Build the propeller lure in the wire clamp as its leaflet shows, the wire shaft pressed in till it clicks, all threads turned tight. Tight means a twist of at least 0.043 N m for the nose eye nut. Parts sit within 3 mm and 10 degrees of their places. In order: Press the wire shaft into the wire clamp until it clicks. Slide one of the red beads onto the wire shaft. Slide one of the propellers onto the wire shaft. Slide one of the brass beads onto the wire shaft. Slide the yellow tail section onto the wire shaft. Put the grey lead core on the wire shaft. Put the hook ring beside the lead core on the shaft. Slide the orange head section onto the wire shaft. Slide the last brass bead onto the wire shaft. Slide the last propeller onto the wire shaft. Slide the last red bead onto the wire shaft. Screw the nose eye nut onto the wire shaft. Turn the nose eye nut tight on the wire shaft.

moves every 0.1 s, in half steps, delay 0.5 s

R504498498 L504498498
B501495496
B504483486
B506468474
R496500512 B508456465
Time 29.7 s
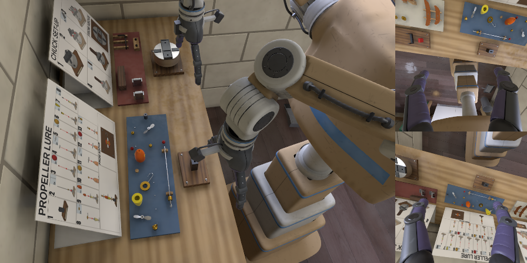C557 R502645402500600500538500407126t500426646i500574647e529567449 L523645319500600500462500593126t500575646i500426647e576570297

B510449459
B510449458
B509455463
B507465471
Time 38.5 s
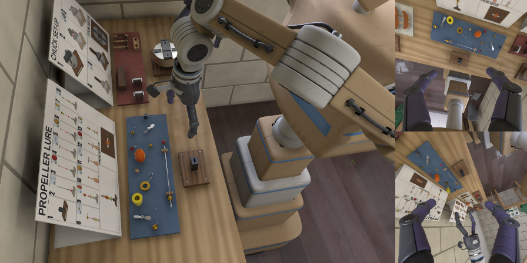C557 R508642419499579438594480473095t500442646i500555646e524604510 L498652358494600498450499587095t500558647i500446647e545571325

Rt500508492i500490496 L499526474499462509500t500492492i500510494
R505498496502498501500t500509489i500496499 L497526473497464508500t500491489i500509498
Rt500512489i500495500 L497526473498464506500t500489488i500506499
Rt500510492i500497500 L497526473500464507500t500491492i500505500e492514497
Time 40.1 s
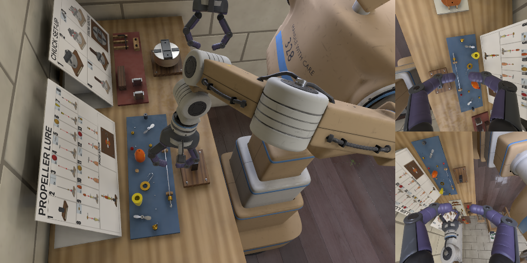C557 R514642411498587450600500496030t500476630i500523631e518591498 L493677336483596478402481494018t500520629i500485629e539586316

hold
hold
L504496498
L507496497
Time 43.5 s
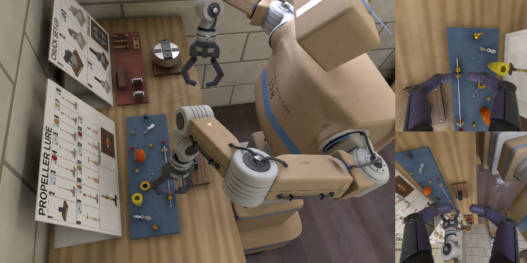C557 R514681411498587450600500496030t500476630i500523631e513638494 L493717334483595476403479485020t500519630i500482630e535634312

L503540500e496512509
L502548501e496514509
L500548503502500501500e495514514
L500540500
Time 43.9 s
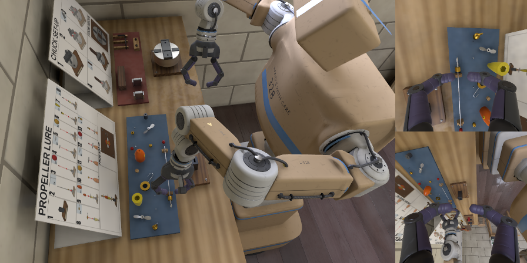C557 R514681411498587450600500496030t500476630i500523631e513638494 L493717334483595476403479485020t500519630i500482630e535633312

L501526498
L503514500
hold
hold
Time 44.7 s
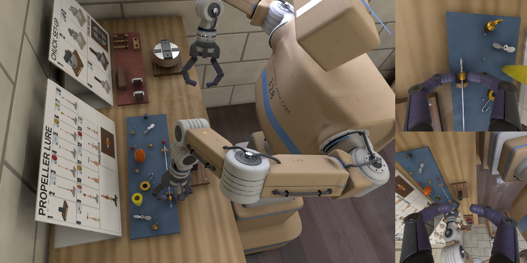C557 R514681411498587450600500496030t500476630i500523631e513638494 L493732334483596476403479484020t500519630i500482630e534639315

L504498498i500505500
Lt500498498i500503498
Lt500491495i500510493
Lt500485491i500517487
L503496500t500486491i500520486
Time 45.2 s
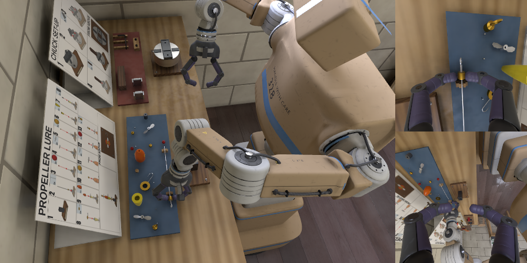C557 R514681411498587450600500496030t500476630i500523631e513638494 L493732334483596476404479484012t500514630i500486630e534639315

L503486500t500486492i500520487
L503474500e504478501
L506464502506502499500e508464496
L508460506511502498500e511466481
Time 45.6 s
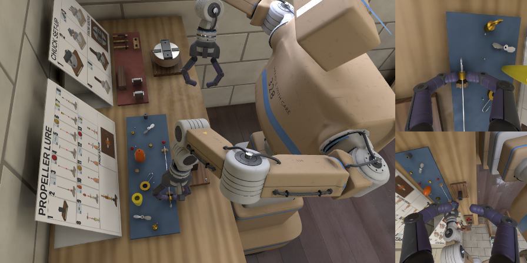C557 R514681411498587450600500496030t500476630i500523631e513638494 L493732334483596476403479484009t500515629i500489630e534639315

L510468510522502501500e515478452
L514476512532504500500
L515478513537504499500
L516478516537504499500
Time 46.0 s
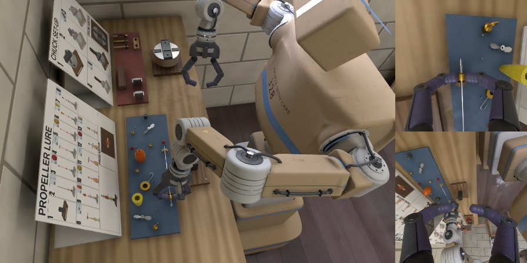C557 R514681411498587450600500496030t500476630i500523631e513638494 L493729334483596476404479485007t500513628i500489629e534636315

L516476519538504502500
L516478519538504502500
L517478517539504501500
L516480516539506501500
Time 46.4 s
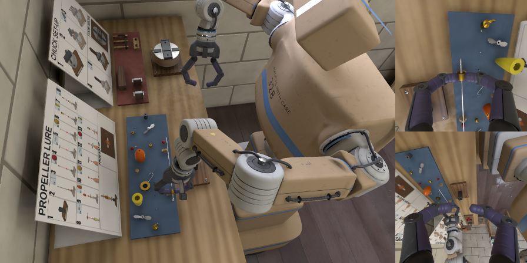C557 R514681411498587450600500496030t500476630i500523631e513638494 L494723336482598488403480484007t500513629i500489629e537631305

L516482519539506501500
L516484519537504499500
L516484519537504499500
L516486519538506502500
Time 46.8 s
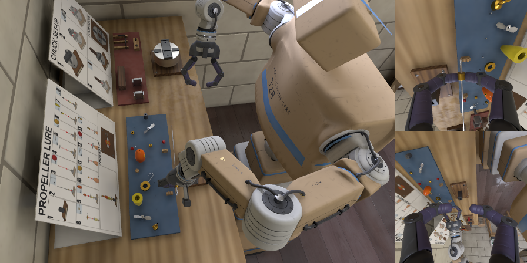C557 R514681411498587450600500496030t500476630i500523631e513638494 L497719342481597518403484482007t500513629i500489629e544632290

L515488520538506502500
L518488523539504501500
L518488523536504501500
L519490526536504501500
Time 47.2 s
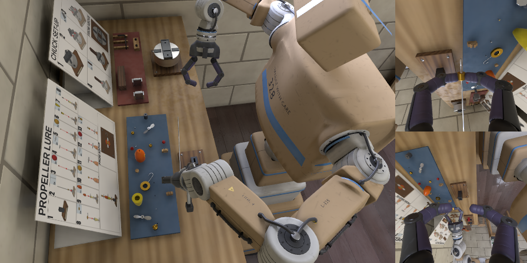C557 R514681411498587450600500496030t500476630i500523631e513638494 L500715346482588544402489482007t500513629i500489629e551638277

L519492526539504501500
L519494526539504501500
L519496526538506502500
L519496528538506502500
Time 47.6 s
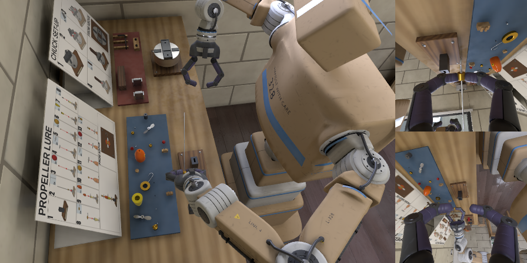C557 R514681411498587450600500496030t500476630i500523631e513638494 L504712351483572567402493483007t500513629i500489629e558647269

L519498528536504501500
L519498526536504501500
L515498520529502501500
L511498515522502501500
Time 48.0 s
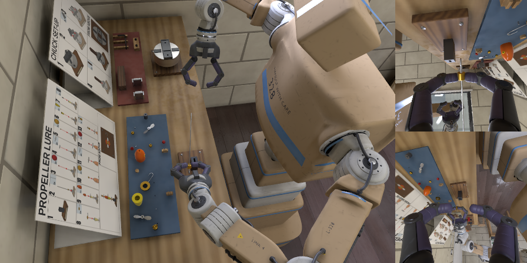C557 R514681411498587450600500496030t500476630i500523631e513638494 L507710357485552584401497485007t500513629i500489629e563657266

hold
L503498502
hold
hold
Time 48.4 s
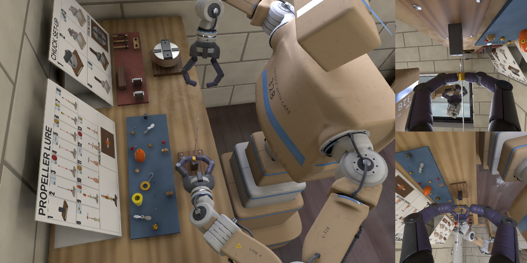C557 R514681411498587450600500496030t500476630i500523631e513638494 L511709363488527596401499488007t500513629i500489629e565668266

hold
hold
L502498501
L500498503
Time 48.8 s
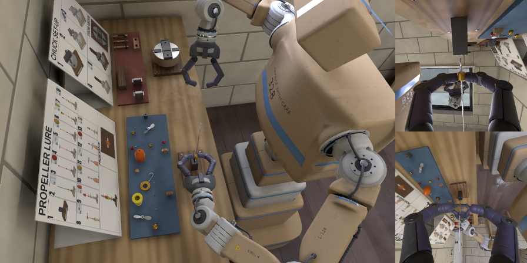C557 R514681411498587450600500496030t500476630i500523631e513638494 L512709365489518598401500489007t500513629i500489629e566672267

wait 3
L503498502500492500500
L502498504499482502500
L500500503497478500500
L500502503497478500500
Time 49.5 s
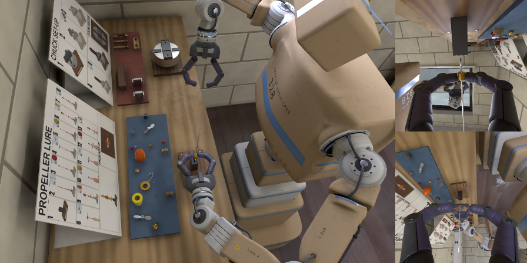C557 R514681411498587450600500496030t500476630i500523631e513638494 L512709366489518598401500489007t500513629i500489629e566672267

L502506501498486499500
L502512501500494500500
L502520501
L502526501
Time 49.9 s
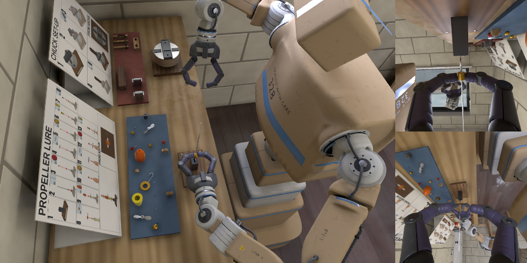C557 R514681411498587450600500496030t500476630i500523631e513638494 L512709366481518596402500481007t500513629i500489629e568673266

L502524501
L502520501
L502514501
L503514500
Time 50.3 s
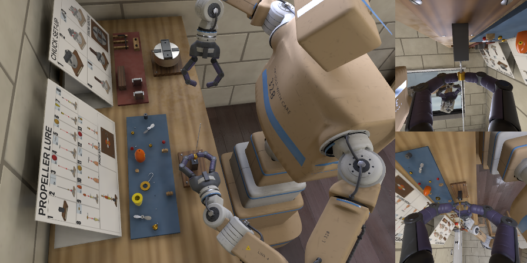C557 R514681411498587450600500496030t500476630i500523631e513638494 L511712366473519594404500472007t500513629i500489629e571675265

L503514500
hold
L503506500
L503500500
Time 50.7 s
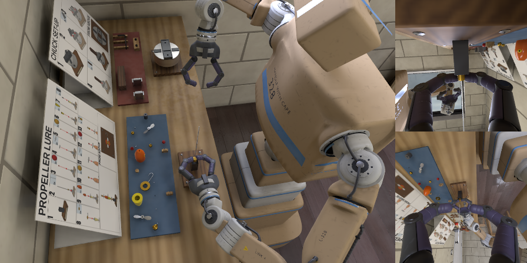C557 R514681411498587450600500496030t500476630i500523631e513638494 L511716366473519594404500472007t500513629i500489629e570678267

L503494500
L503492500
L503492500
hold
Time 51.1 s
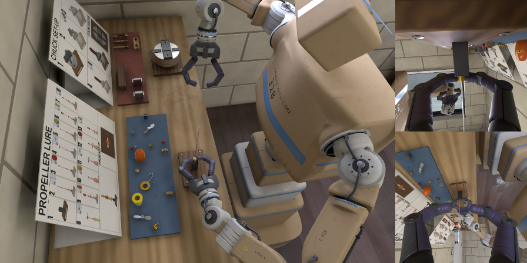C557 R514681411498587450600500496030t500476630i500523631e512638494 L511717366473519594404499472007t500513628i500489629e570678267

hold
Lt500493496i500511494
L503496500t500500499i500501500
Lt500502500i500498500
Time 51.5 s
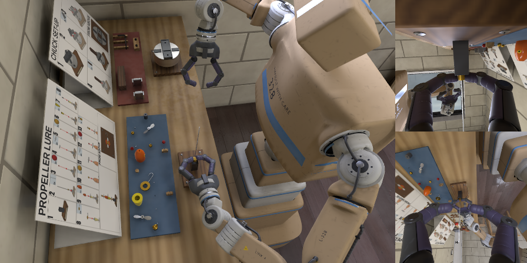C557 R514681411498587450600500496030t500476630i500523631e513638494 L511717366473519594404500472007t500513629i500489629e570677266

L503496500t500504500i500497500
L508488486t500505500i500494500
L513480468t500505500i500494500
L516474457496500499500t500502501i500496501e523466475
L517470456492498497500i500498501e525458471
L520466458483496493500
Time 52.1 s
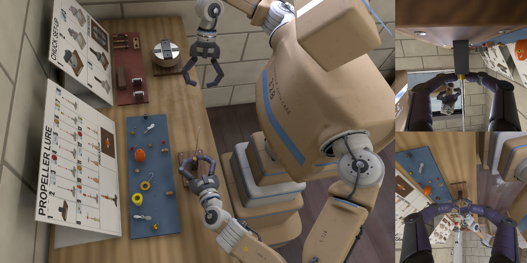C557 R514681411498587450600500496030t500476630i500523631e513638494 L511716366473519594404500472011t500515629i500487630e571678266

R500500500t500504500i500495500 L524460456473496490500
R491516491e498502496 L526454452469496488500
R479536481t500504500e494508491 L526452450468496487500
R463556469t500500499i500497499e491510481 L526452450468496487500
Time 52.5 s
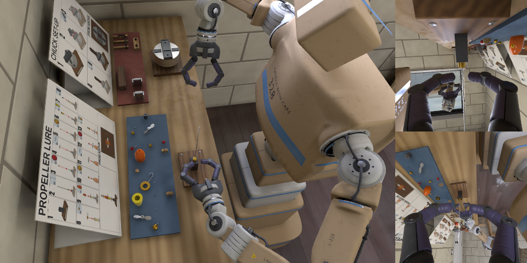C557 R514681411498587450600500496030t500476630i500523631e513638494 L513712359472521594404499472021t500520630i500482630e575673262

R450572460502502501500t500506496i500489494e486506475 L527452448468494487500
R447578457t500501499i500496498e484508467 L526452450466494489500
R447580457t500505498i500492496e482526460 L529452449465496487500
R445580456500502503500t500498502i500506503e478538452 L529450449466496486500
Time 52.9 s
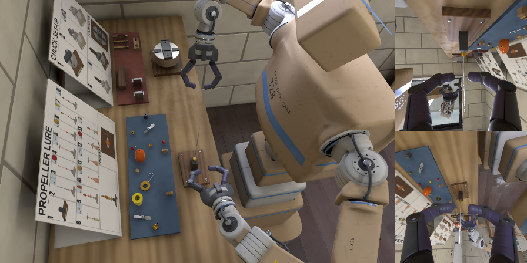C557 R513684409498587451600500496023t500480630i500519631e512638494 L518704349471540587405501468021t500520630i500481630e583661256

R445580456 L527450451466496486500
R447580457502502501500 L527452451466496486500
R450576460 L525456454468494487500
R460562467i500501501 L520462465475496490500
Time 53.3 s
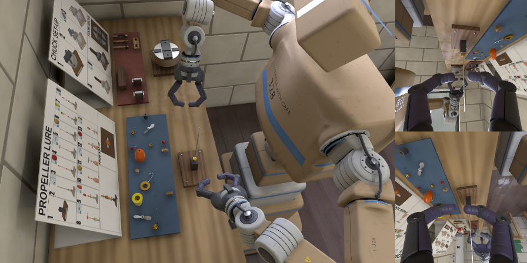C557 R502700400498588452600499495012t500483628i500512627e510640488 L524695337471562573407501463021t500520630i500481630e590650253

R472544478 L515472476481498492500
R486522488 L508484489
R497504498
R502498501499502502500 L502496504
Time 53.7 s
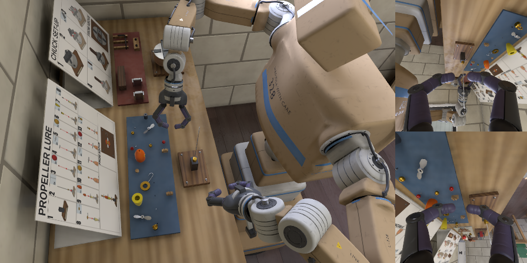C557 R491715392499588453600499495018t500482630i500517630e505649477 L529687327475578557409501459021t500520630i500481630e591640254

hold
hold
hold
hold
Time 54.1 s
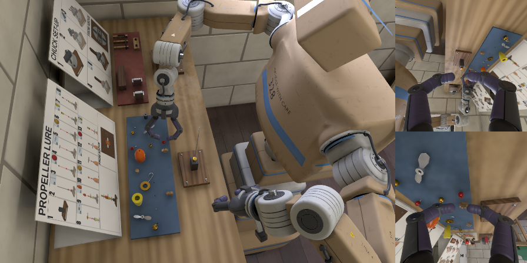C557 R485726386498588453600499495020t500481630i500518631e505654469 L532681320478586546410500457021t500520630i500481630e589635255

R499498504
L502498504
R501498506
hold
L502496504
hold
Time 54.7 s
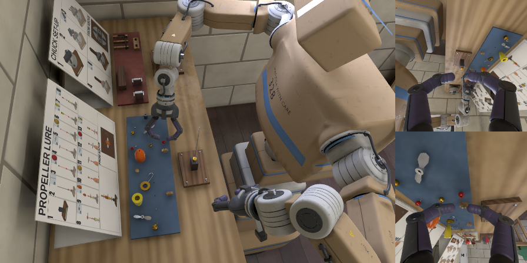C557 R485726386497588453600500494020t500481630i500518631e505655469 L532681320478586546410500457021t500520630i500481630e589635255

R502504501
R503518500
R504528501
R504530501
R502520501
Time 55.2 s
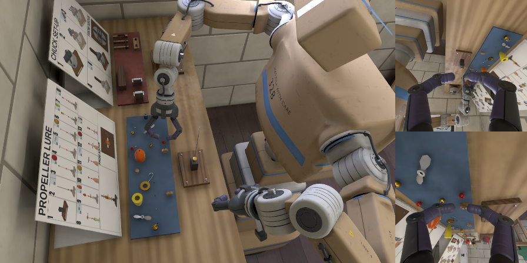C557 R484726386497588453600500494020t500481630i500518631e505655470 L532681320478586546410500457021t500520630i500481630e589634255

R503508502
hold
hold
Rt500505500i500495500
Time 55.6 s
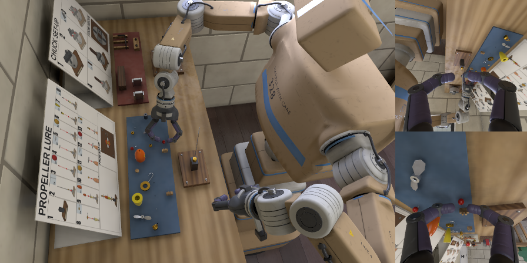C557 R485731386497588453600500494020t500481630i500518631e505657469 L532681320478586546410500457021t500520630i500481630e588634255

hold
hold
Rt500503500i500496500
Ri500496501
Rt500498500i500500501
